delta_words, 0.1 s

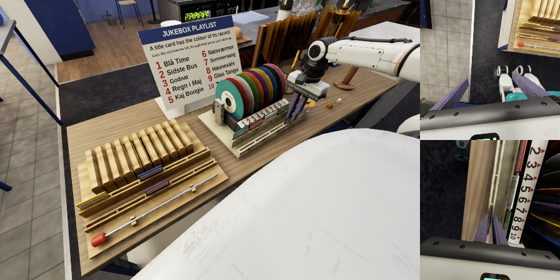R 335 461 536, 0 100 0, -57 0 82, 13. L -343 236 -109, 0 100 0, 68 0 74, 128. Base. Head -41 49. Camera 1298, 0 75 66, 100 0 0

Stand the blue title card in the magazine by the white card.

R up 9 L right 0 B500500500 E500499
